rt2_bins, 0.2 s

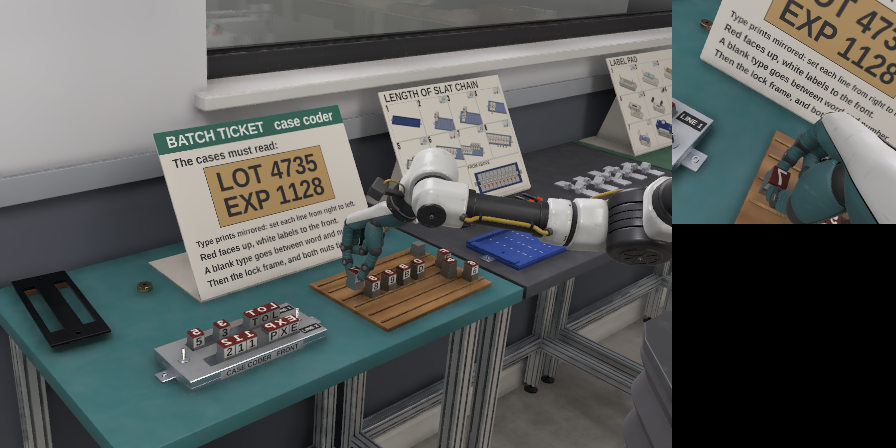R 475 -531 70, 13 15 -98, 74 -68 -1, 5, tips 15 33 124, 15 61 125, 6 44 68, -9 40 60, -21 40 54. Base. Camera 427 636 637, 7 -92 -38, -99 -9 5

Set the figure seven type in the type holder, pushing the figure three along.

0 149 145 142 131 130 126 255 128 128 128 128 128 128 128 128 127 128 128 128 128 128 127 128 128 128
